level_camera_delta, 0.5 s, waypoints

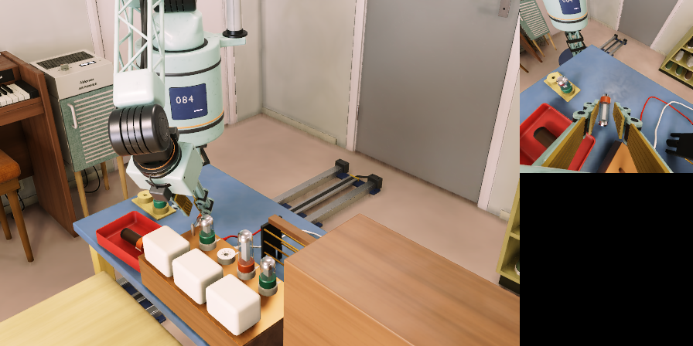R -157 717 1059, 18 84 52, 95 -2 -30, 36. Base. Camera 797, -1 51 86, 100 2 0

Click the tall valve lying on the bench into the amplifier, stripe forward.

R499551501500497502500 B500500500
